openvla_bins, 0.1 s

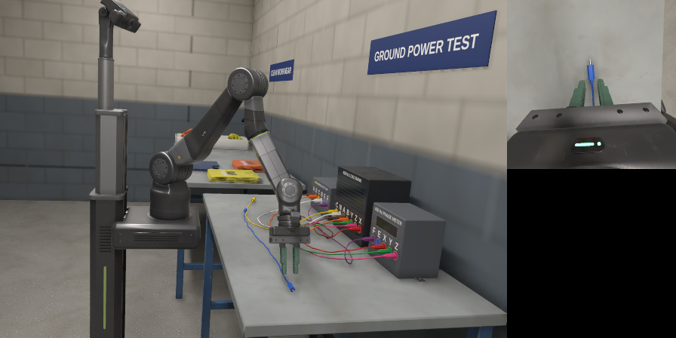R 104 286 1209, 0 99 -16, -98 -3 -19, 23. Base. Camera 1370, 7 -98 -17

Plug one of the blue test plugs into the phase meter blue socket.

128 136 126 127 129 128 52 128 128 128
